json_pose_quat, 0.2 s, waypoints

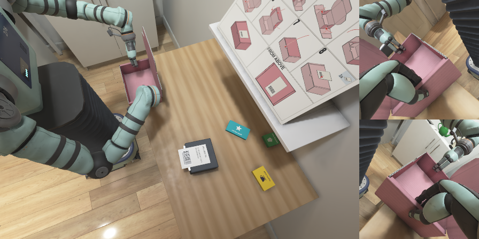R 420 -113 798, -1 0 -100, 4 100 0, 3, tips 13 29 104, 18 45 106, 1 46 105. L 428 106 799, 0 0 -100, 5 100 0, 4, tips 13 -32 104, 16 -48 105, 4 -49 105. Base. Camera 418 -537 1506, 15 36 -92, 93 -36 1
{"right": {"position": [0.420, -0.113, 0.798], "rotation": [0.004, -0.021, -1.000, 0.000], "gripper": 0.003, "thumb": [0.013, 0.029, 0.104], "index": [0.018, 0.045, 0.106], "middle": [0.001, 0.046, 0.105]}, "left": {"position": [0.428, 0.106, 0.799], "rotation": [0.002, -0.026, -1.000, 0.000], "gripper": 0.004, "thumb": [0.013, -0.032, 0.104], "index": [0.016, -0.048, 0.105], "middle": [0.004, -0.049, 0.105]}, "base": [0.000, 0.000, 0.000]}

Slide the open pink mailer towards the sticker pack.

{"right": {"position": [0.432, -0.111, 0.797], "rotation": [0.004, -0.003, -1.000, 0.001], "gripper": 0.000, "thumb": [0.017, 0.059, 0.089], "index": [0.016, 0.023, 0.094], "middle": [0.004, 0.035, 0.100]}, "left": {"position": [0.431, 0.108, 0.798], "rotation": [0.000, -0.004, -1.000, 0.003], "gripper": 0.000, "thumb": [0.017, -0.060, 0.089], "index": [0.016, -0.028, 0.095], "middle": [0.004, -0.039, 0.100]}}
